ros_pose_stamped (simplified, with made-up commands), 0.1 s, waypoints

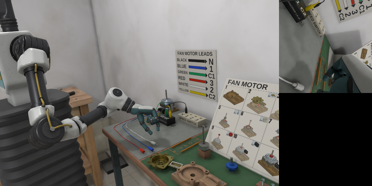R 343 -461 74, -4 -52 -85, 94 -31 15, 10, tips 16 29 125, 15 65 125, 6 43 74, -10 40 66, -21 39 59. Base. Camera -238 -1082 480, 62 74 -26, 74 -66 -12
pose: {position: {x: 0.3427, y: -0.4611, z: 0.0735}, orientation: {x: 0.792, y: 0.546, z: -0.171, w: 0.213}}
gripper: {position: 0.0096}
thumb: {thumb_x: 0.0157, thumb_y: 0.0294, thumb_z: 0.1248}
index: {index_x: 0.0150, index_y: 0.0646, index_z: 0.1251}
middle: {middle_x: 0.0062, middle_y: 0.0432, middle_z: 0.0742}
ring: {ring_x: -0.0097, ring_y: 0.0403, ring_z: 0.0661}
little: {little_x: -0.0212, little_y: 0.0391, little_z: 0.0593}
base: {forward: 0.0000, left: 0.0000, turn_left: 0.000}

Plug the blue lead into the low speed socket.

pose: {position: {x: 0.3101, y: -0.4642, z: 0.0567}, orientation: {x: 0.739, y: 0.568, z: -0.265, w: 0.246}}
gripper: {position: 0.0087}
thumb: {thumb_x: 0.0156, thumb_y: 0.0294, thumb_z: 0.1248}
index: {index_x: 0.0148, index_y: 0.0645, index_z: 0.1251}
middle: {middle_x: 0.0067, middle_y: 0.0437, middle_z: 0.0726}
ring: {ring_x: -0.0098, ring_y: 0.0400, ring_z: 0.0655}
little: {little_x: -0.0214, little_y: 0.0396, little_z: 0.0589}
base: {forward: -0.0003, left: 0.0009, turn_left: 0.000}
